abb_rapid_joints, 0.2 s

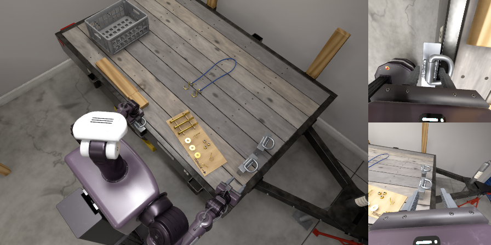R joints -32 14 3 119 -3 -20 2, 481 -268 1028, 91 3 -41, 12 -97 21, 56. L joints 2 13 30 60 -27 -66 84, 379 467 763, 0 0 -100, 100 1 0, 50. Torso joints 911. Base. Camera 23 -301 2246, 35 33 -88, 73 -68 4
T_ROB_R: MoveAbsJ [-32.3,14.0,3.3,119.1,-3.1,-20.4,1.6], vmax, fine, tool0;
T_ROB_R: g_MoveTo 55.7;
T_ROB_L: MoveAbsJ [2.4,13.5,30.3,59.7,-26.7,-66.0,83.7], vmax, fine, tool0;
T_ROB_L: g_MoveTo 50.1;
Set_torso [911.2];
Set_base [0.0,0.0,0.0];

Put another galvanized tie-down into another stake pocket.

T_ROB_R: MoveAbsJ [-31.6,6.3,7.7,118.9,-9.1,-20.8,-3.3], vmax, fine, tool0;
T_ROB_L: MoveAbsJ [2.4,13.5,30.3,59.6,-26.6,-65.9,83.7], vmax, fine, tool0;
Set_base [-0.1,0.0,0.0];
